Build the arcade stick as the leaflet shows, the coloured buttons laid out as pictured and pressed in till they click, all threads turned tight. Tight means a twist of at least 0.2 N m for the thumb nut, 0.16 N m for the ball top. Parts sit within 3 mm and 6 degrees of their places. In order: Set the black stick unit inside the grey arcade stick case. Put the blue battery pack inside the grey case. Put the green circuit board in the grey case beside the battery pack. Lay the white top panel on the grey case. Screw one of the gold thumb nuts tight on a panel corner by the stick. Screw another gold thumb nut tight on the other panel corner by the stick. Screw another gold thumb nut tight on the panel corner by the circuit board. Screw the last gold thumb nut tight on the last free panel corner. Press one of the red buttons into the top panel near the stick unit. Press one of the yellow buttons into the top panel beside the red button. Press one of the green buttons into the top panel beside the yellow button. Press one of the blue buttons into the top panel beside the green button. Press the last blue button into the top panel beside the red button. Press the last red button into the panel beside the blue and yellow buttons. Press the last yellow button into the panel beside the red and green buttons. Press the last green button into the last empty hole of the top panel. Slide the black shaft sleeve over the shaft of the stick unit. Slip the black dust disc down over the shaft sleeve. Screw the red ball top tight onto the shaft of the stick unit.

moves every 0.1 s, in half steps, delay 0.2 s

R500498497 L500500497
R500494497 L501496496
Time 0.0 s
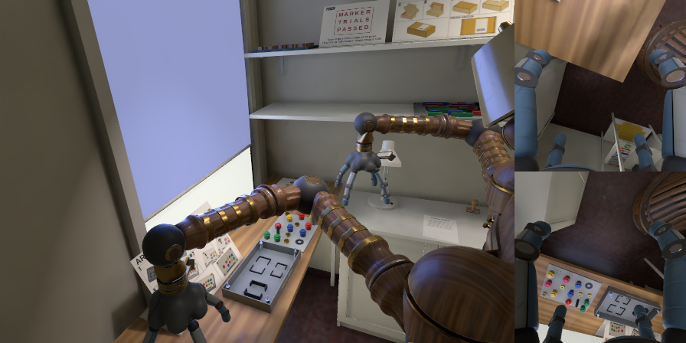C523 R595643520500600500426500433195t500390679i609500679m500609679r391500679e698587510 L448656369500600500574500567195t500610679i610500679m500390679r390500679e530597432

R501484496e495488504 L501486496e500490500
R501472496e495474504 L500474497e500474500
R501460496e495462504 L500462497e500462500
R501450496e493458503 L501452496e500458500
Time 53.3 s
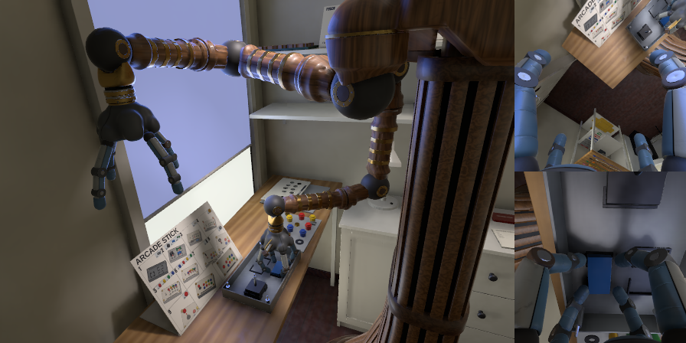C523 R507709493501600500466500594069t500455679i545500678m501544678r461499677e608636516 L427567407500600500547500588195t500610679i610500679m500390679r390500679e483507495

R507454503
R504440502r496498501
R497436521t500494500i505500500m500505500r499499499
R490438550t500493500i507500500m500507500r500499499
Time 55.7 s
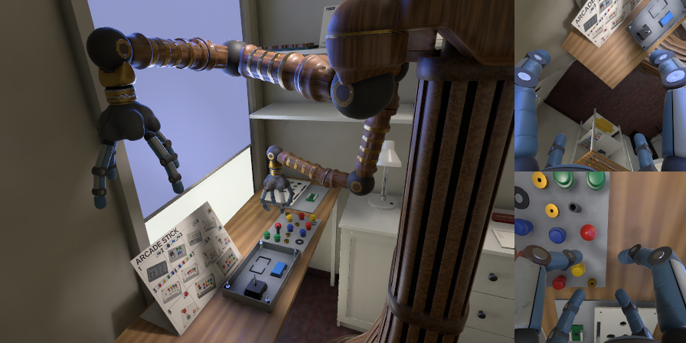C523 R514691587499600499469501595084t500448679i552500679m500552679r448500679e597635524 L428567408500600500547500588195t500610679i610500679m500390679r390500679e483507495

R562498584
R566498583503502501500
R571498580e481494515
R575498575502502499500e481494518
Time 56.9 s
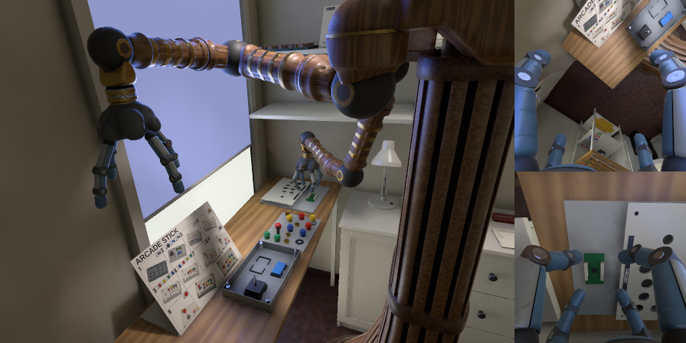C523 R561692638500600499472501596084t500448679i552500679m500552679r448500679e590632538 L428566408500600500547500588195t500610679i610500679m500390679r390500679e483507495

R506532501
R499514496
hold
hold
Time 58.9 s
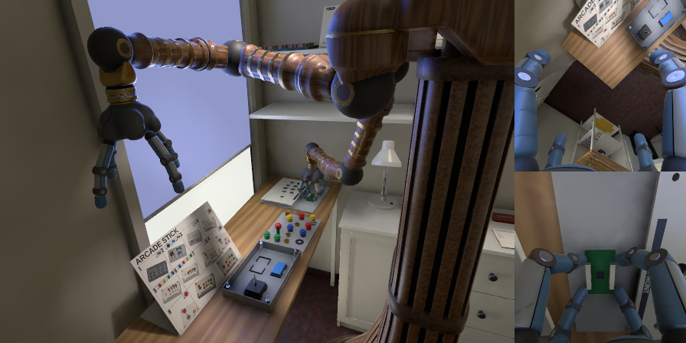C523 R566709642500600500473500596068t500457679i545500679m500545679r456500679e590632540 L428566408500600500547500588195t500610679i610500679m500390679r390500679e483507495

Rt500504498i495499498m500494498r506500498
Rt500507497i492499497m500490497r510500496
Rt500507498r509500496
Rm499491497
Rr508500497
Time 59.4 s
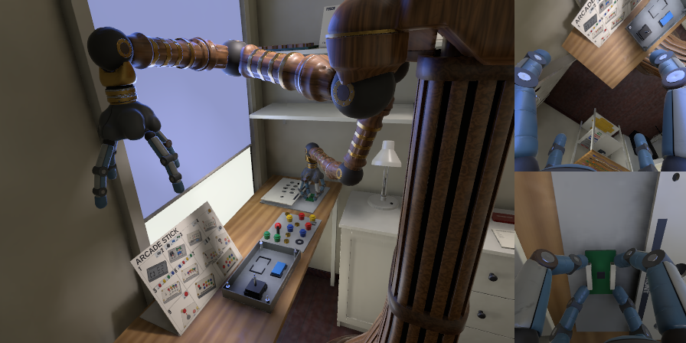C523 R566709642500600500473500596065t500459679i543500679m501544679r459500679e590632540 L428566408500600500547500588195t500610679i610500679m500390679r390500679e483507495

hold
hold
R501476497
R499454496
R490434490
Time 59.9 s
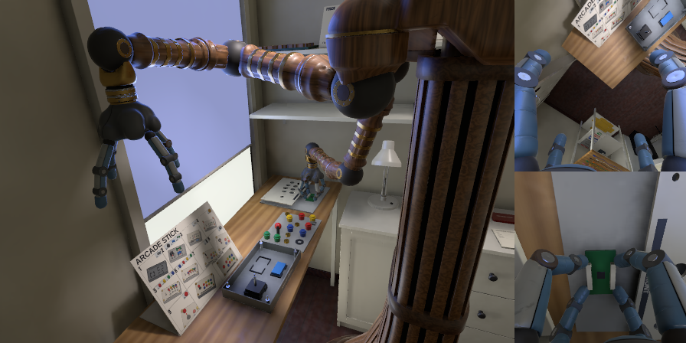C523 R566709642500600500473500596065t500459679i543500679m501544679r459500679e590632540 L428566408500600500547500588195t500610679i610500679m500390679r390500679e483507495

R478422481
R454430468
R432448454499500498500
R418472444i492500497m497491497
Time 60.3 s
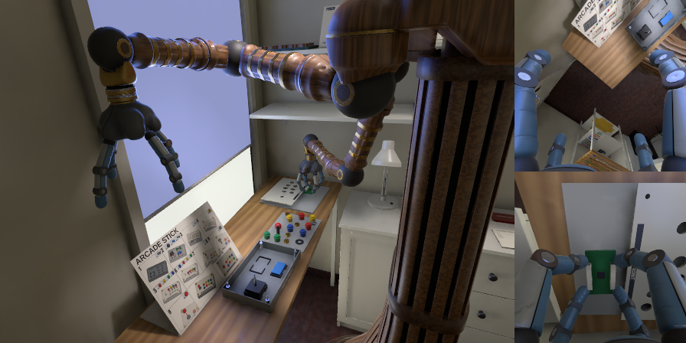C523 R563694639500600501473499596065t500459679i543500679m501544679r459500679e591632539 L428566408500600500547500588195t500610679i610500679m500390679r390500679e483507495

R413490440
R413498436
R415498435
R419498431
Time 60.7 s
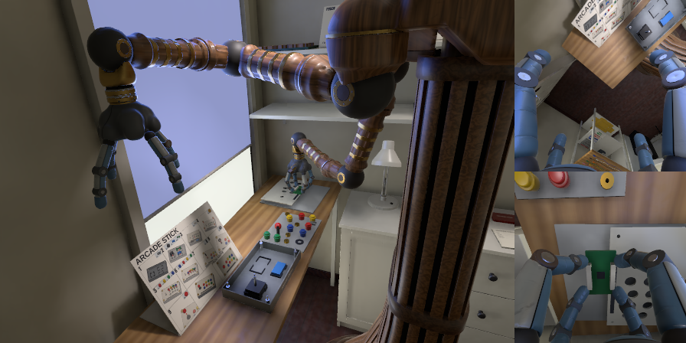C523 R544689628501600501473500596065t500459679i543501679m500544679r458500679e590633535 L428566408500600500547500588195t500610679i610500679m500390679r390500679e483507495

R423498429498498501500
R425498425
R429498420
R434498417
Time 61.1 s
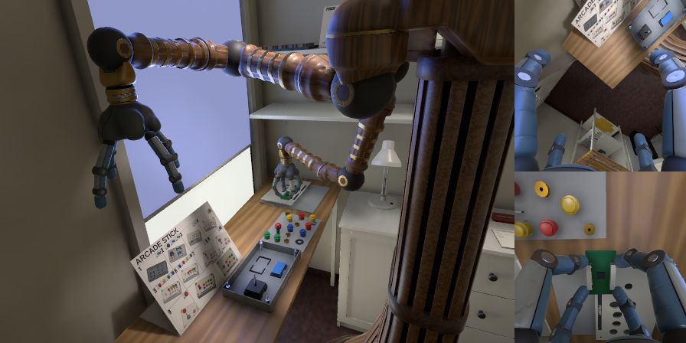C523 R526689613501600500472500596065t500459679i543501679m500544679r458500679e589633531 L428566408500600500547500588195t500610679i610500679m500390679r390500679e484507495

R435498416
R440498412
R444498410i492498498r508501498
R449498407
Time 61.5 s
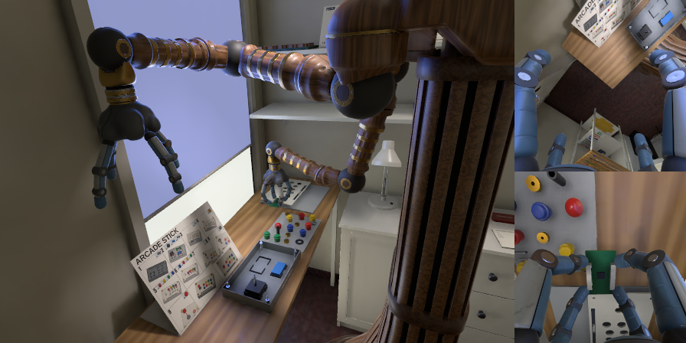C523 R511689595501600500472500596065t500459679i543501679m500544679r458500679e589633527 L428566408500600500547500588195t500610679i610500679m500390679r390500679e484507495

R453498406498498501500
R460498409
R466500414
R474500426
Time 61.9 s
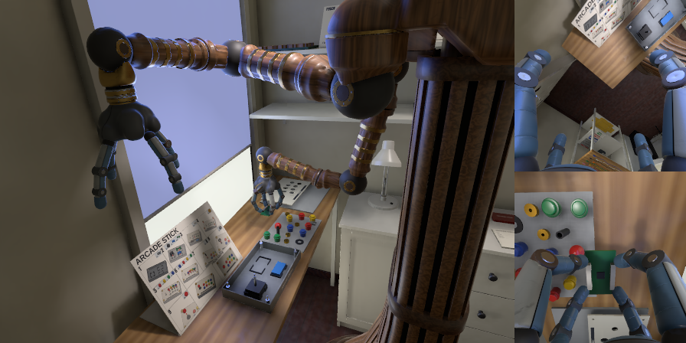C523 R500689575501600500472500596065t500459679i543501679m500544679r458500679e589634523 L428567408500600500547500588195t500610679i610500679m500390679r390500679e483507495

R480498431
R480498424
R479498413
R482498403
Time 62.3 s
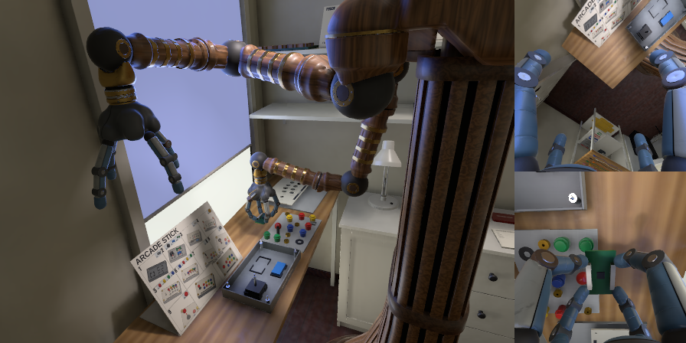C523 R493689558501600500472500596065t500459679i543501679m500544679r458500679e589634521 L428567408500600500547500588195t500610679i610500679m500390679r390500679e483507495

R485498396
R490498393500498500500
R496498394
R500498396
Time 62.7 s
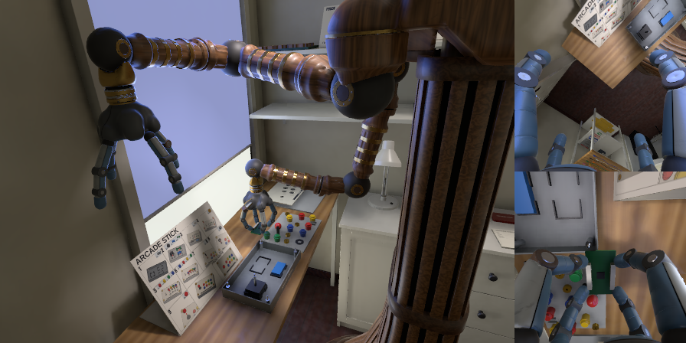C523 R489689537501600501472500596065t500459679i543501679m500544679r458500679e590634518 L428567408500600500547500588195t500610679i610500679m500390679r390500679e483507495

R502502397i492497497m499491497r508502497
R505516400
R506530409498498501500
R504550435
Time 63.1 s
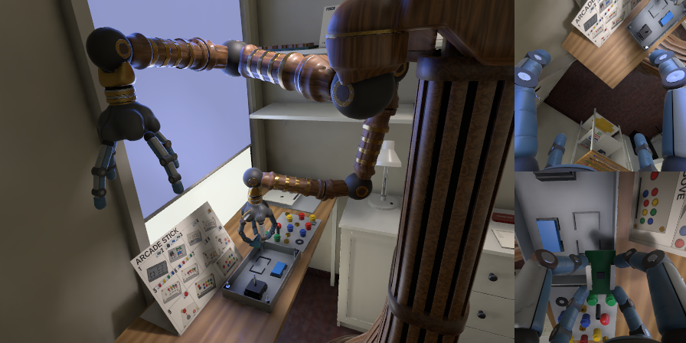C523 R488690514501600501471499596065t500459679i543500679m501544679r458500679e591634515 L428567408500600500547500588195t500610679i610500679m500390679r390500679e483507495

R503564462
R503558486
R502544499
R502522503i492499497m497491497r508501498
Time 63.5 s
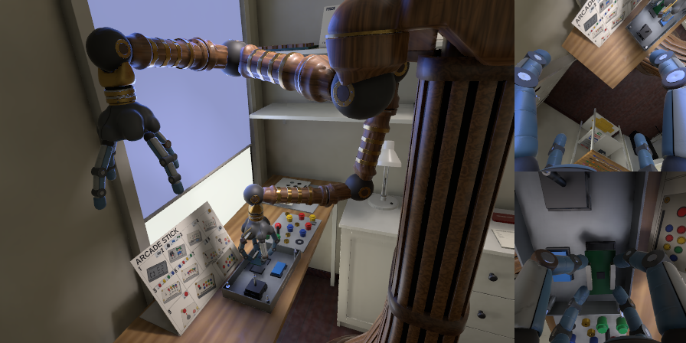C523 R488702501501600501470499595065t500459679i543500679m501544679r458501679e592634513 L428567407500600500547500588195t500610679i610500679m500390679r390500679e483507495

R504506502
hold
hold
hold
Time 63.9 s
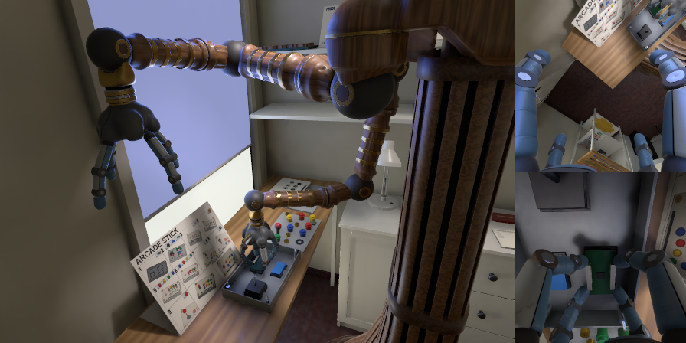C523 R488706501501600500470500595065t500459679i542501679m500544679r458501679e592635513 L428567408500600500547500588195t500610679i610500679m500390679r390500679e483507495

hold
hold
R502498503
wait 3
R501504497
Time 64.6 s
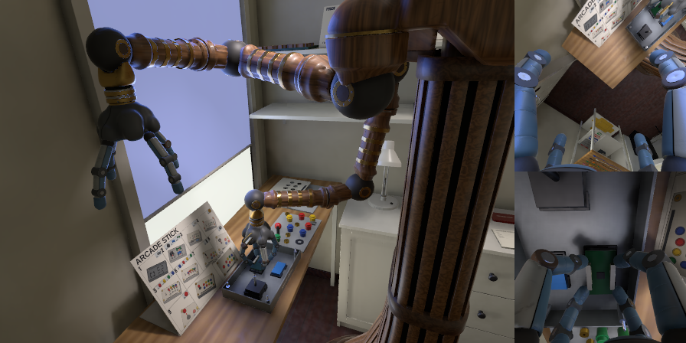C523 R488706501500600500470500595065t500459679i542501679m500544679r458501679e592635513 L428567408500600500547500588195t500610679i610500679m500390679r390500679e483507495

R499510496
R501512497
R503510501
hold
R504504499
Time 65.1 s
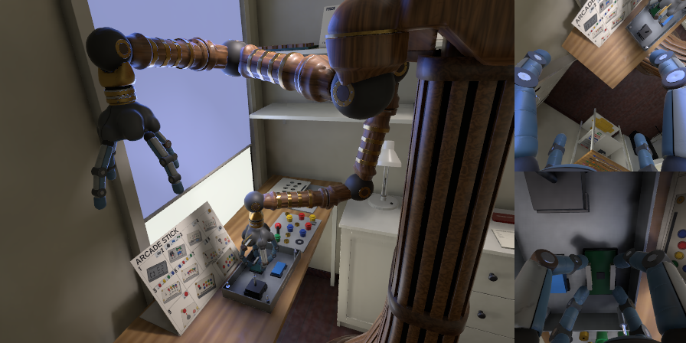C523 R488708501500600500470500595065t500459679i542501678m500544679r458501679e592634513 L428567408500600500547500588195t500610679i610500679m500390679r390500679e483507495

hold
hold
R504498502
R505496504
R505502504
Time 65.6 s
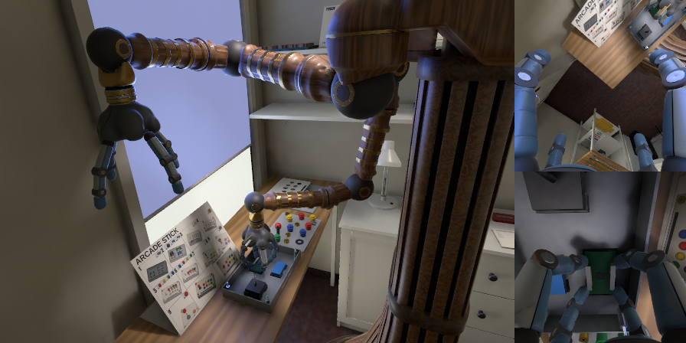C523 R488708501500600500470500595065t500460679i542501678m500544679r457501679e592634513 L428567408500600500547500588195t500610679i610500679m500390679r390500679e483507495

R504508502
R504508502
Ri494497498m496491497r509500497
hold
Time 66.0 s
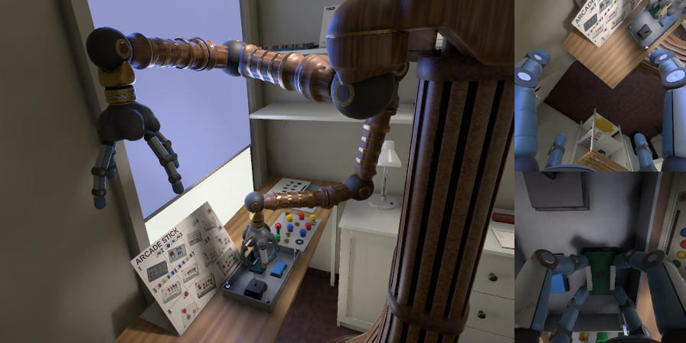C523 R488708501500600500470500595065t500460679i542501678m500544679r458501679e592635513 L428566407500600500547500588195t500610679i610500679m500390679r390500679e483507495

hold
R502502499
R501496494
R500502493
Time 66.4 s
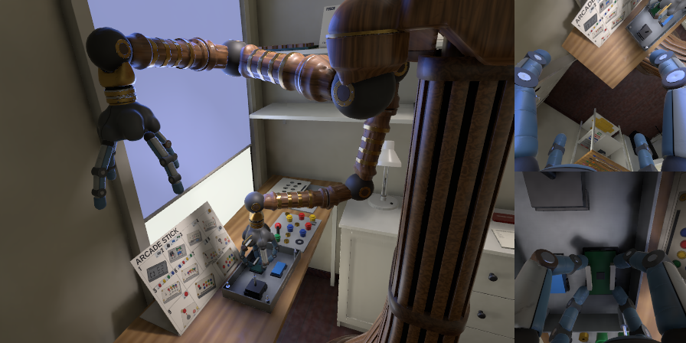C523 R488708501501600500470500595065t500459679i542501678m500544679r458500679e592634513 L428567408500600500547500588195t500610679i610500679m500390679r390500679e483507495

R498506494500502500500
R499508496
hold
hold
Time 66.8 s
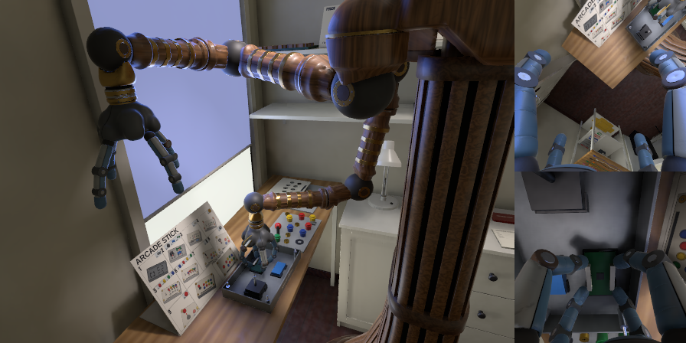C523 R488708501501600500471500596065t500460679i541501678m499545679r457501679e591634513 L428566408500600500547500588195t500610679i610500679m500390679r390500679e483507495

hold
R502500496
R502492496
hold
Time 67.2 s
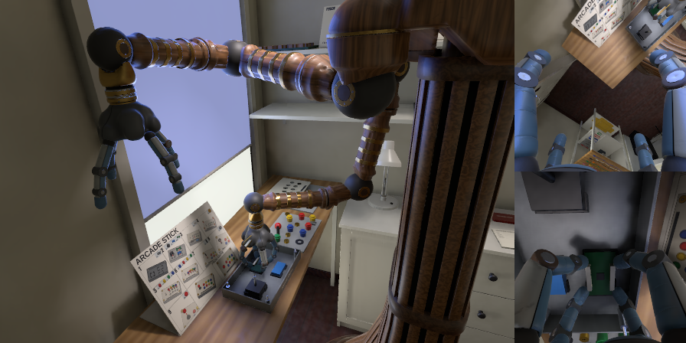C523 R488708501501600501471500596065t500460679i541501678m499545679r457501679e591634513 L428567408500600500547500588195t500610679i610500679m500390679r390500679e483507495

hold
Rt500505498i496501499m498490497
R501496497
hold
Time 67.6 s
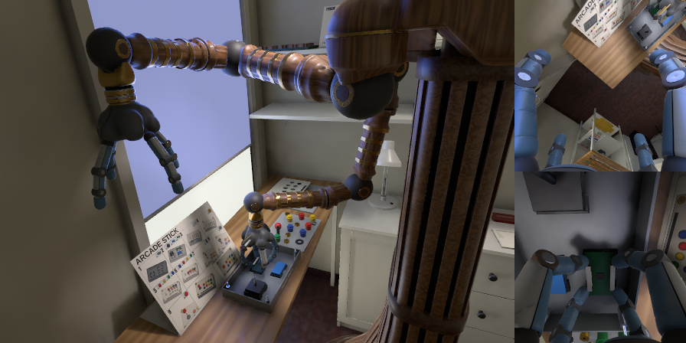C523 R488708500501600501471500596065t500461679i540498678m499545679r457500679e591634513 L428567408500600500547500588195t500610679i610500679m500390679r390500679e483507495

R502504499t500503499i498502500m499489497r508503498e497498492
R499508498r508504498
hold
Ri499502500r507503498
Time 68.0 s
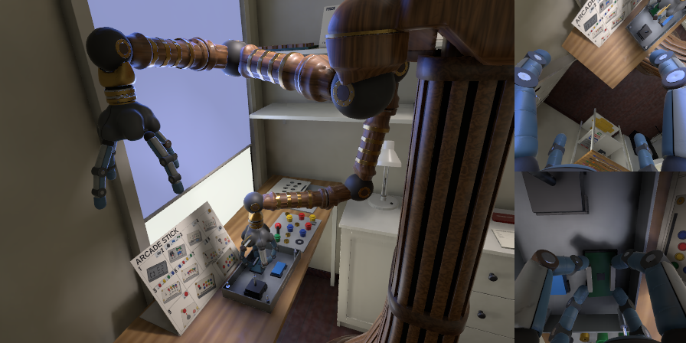C523 R488708500501600500471500596065t500461678i539499678m499546679r459499679e591634512 L428567408500600500547500588195t500610679i610500679m500390679r390500679e483507495

R502502499
hold
Rt500502499m500491497r506503498
Rt500501500i500501500m500497499r502501499
Rt500499500i501500500m500501500r499500500
Rt500498500i502500500m500501500r499500500
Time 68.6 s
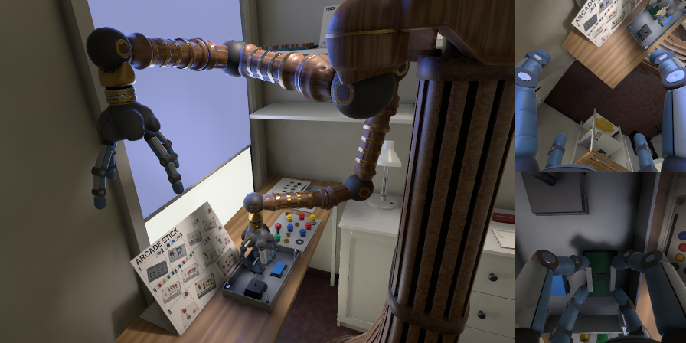C523 R488708500501600500471500596065t500462678i539500678m499547679r459500679e591634512 L428567408500600500547500588195t500610679i610500679m500390679r390500679e483507495

Rt500497500i502500500m500502500r498500500
R503502501498500501500t500497500i503500500m500503500r498500500
Rt500493500i506500500m501506500r494500500
Rt500493500i506500501m502506500r493500500
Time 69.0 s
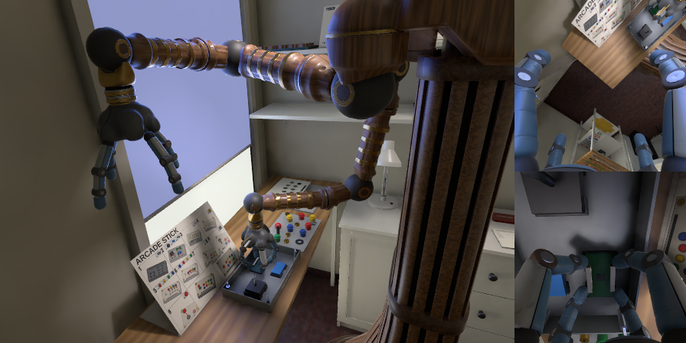C523 R487708500501600501471500596069t500459678i541500678m498548679r457499679e591634512 L428567408500600500547500588195t500610679i610500679m500390679r390500679e483507495

Ri506500501m502506500r493501500
Ri506501501m503506501r497501500
R499498503i506501501m503506501r500501500
R499482503i506501501m503506501r501500500
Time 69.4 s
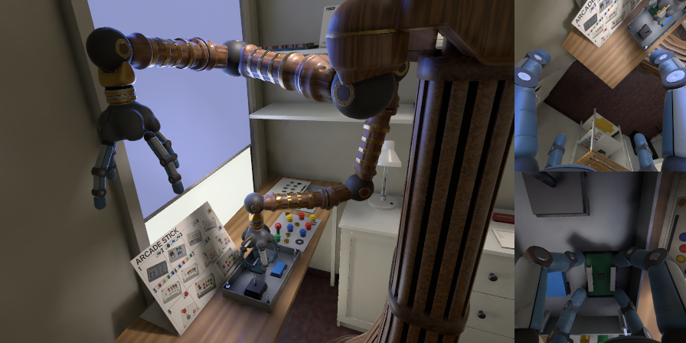C523 R488709500500600500471500596079t500452678i545499678m499550678r450500679e591634512 L428567407500600500547500588195t500610679i610500679m500390679r390500679e483507495

R499460503i506501501
R499444506i505502501m502505501
R499438513t500502500i498500500m499498500r503500500
R495444539t500507500i490500500m499490500r508500500
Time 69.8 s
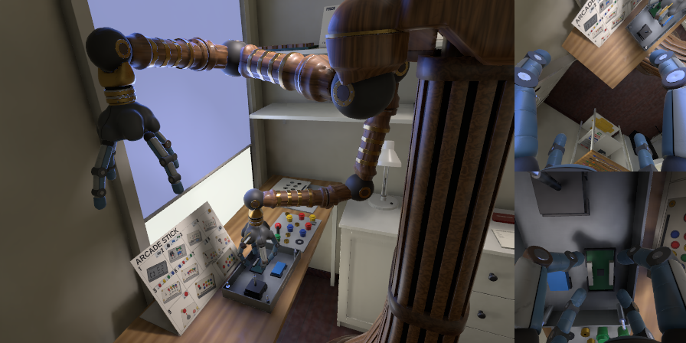C523 R487703500500600500471500596084t500452678i551500679m501555679r450500679e592634512 L427567408500600500547500588195t500610679i610500679m500390679r390500679e483507495

R490456570502498499500t500511500i487499499m499487499r512500500
R485476592t500511501i487500500m499487500r512500500
R483492603499498498500t500511500i488500500m499487500r512500500
R483500606500496500500t500505500i495500500m500488500r505500500
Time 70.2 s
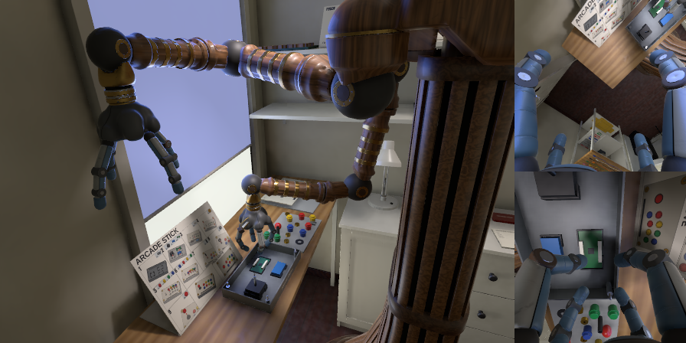C523 R485692511500600500470500595066t500460679i542500679m500546679r459500679e590634513 L428567407500600500547500588195t500610679i610500679m500390679r390500679e483507495

R486500604t500504500i494500500m500494500r505500500
R490498603501498502500m500494500
R496498604t500503499i495500498m500496498r505500498
R506498605502498499500t500501500i499500500m500497500r501500500
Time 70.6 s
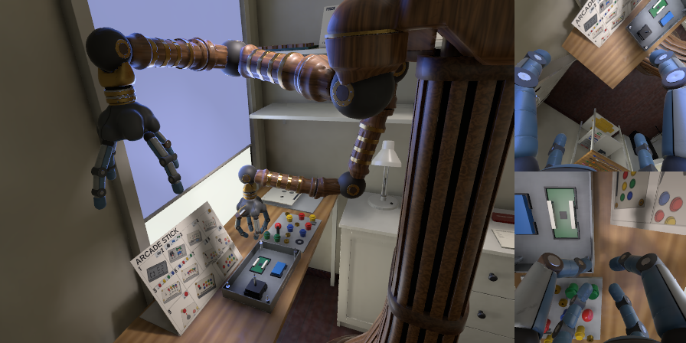C523 R482692534500600499468501595047t500468679i533500679m500534679r468500679e585633516 L428567408500600500547500588195t500610679i610500679m500390679r390500679e483507495

R512498606502496499500m500499500
R518498604
R525500601501498502500t500499500
R530498593
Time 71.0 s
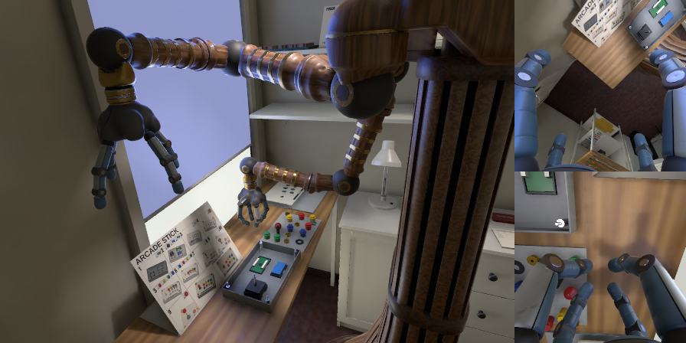C523 R483692557501600499466501594042t500470679i531500679m500531679r469500679e580632520 L428567408500600500547500588195t500610679i610500679m500390679r390500679e483507495

R531498585503498501500
R531498573
R531498566
R535498573502498499500
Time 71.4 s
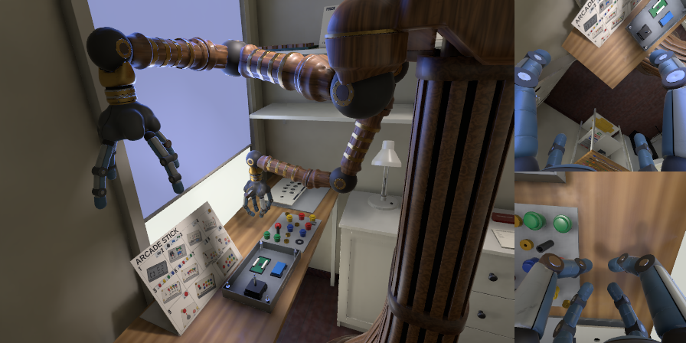C523 R489692577500600499464501593043t500469679i531500679m500531679r469500679e579631524 L428566408500600500547500588195t500610679i610500679m500390679r390500679e483507495

R542498583e485494517
R546498589501498502500e485494520
R547498591501498502500
R549498593502498499500
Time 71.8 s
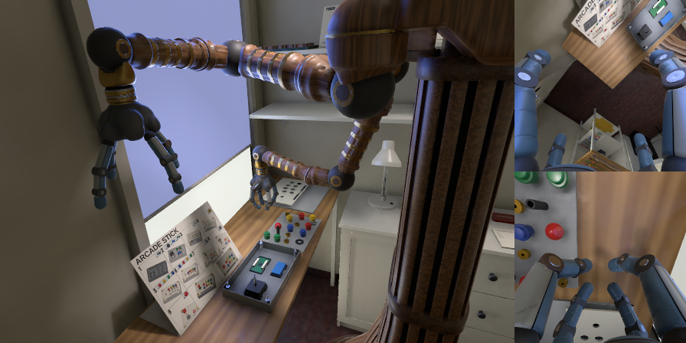C523 R497692594500600499463501593043t500469679i531500679m500531679r469500679e578631528 L428567408500600500547500588195t500610679i610500679m500390679r390500679e483507495

R550498594502498499500
R549498593
R550498592503498501500
R550498592503496501500
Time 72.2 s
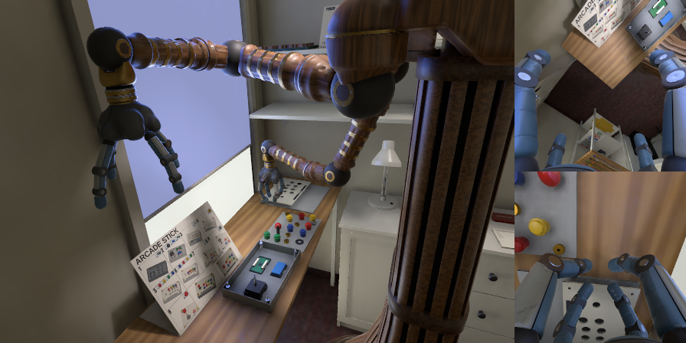C523 R508692615500600499461501592043t500469679i531500679m500531679r469500679e575629534 L428566408500600500547500588195t500610679i610500679m500390679r390500679e483507495

R550498592
R550496592502498499500
R552498590502498499500
R549498590
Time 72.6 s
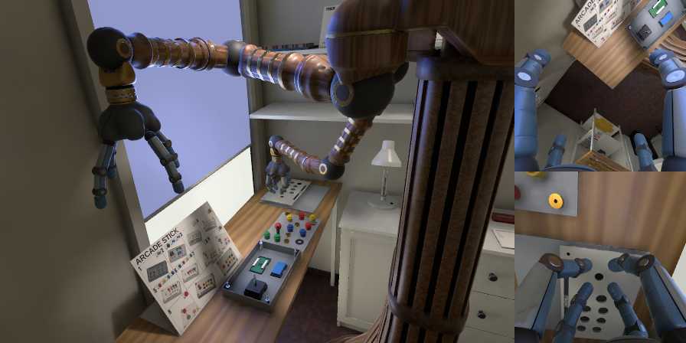C523 R519692636500600499459501591043t500469679i531500679m500531679r469500679e572626544 L428566408500600500547500588195t500610679i610500679m500390679r390500679e483507495

R550500587503498501500
R543512577
R536528563502498499500
R520538537
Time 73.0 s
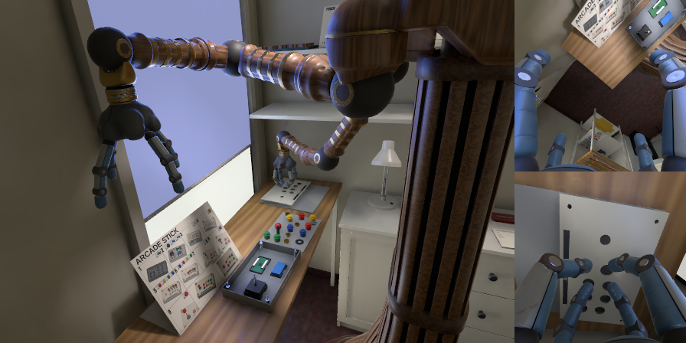C523 R530693656500600499458501591043t500469679i531500679m500531679r469500679e569620557 L428566408500600500547500588195t500610679i610500679m500390679r390500679e483507495

R508536512
R502522499
hold
hold
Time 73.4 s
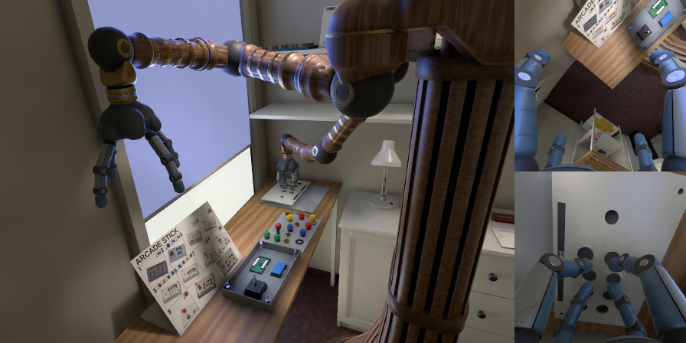C523 R534701663500600499457501590043t500469679i531500679m500531679r469500679e569616566 L428566408500600500547500588195t500610679i610500679m500390679r390500679e483507495

hold
hold
hold
R501498494
